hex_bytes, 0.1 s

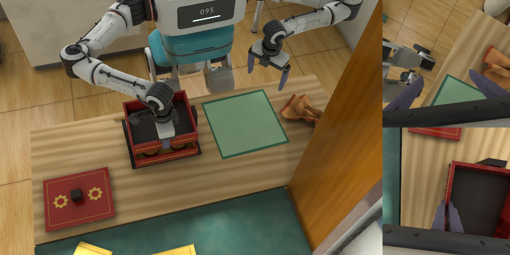R -78 1103 665, 1 100 3, -25 -3 97, 8. L 294 1164 993, 6 100 8, 78 0 -62, 128. Base. Camera 1227, 0 84 55, 100 -1 0

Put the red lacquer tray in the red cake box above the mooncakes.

8037FF8747EA7F7801FFF800800800800800800000800800800
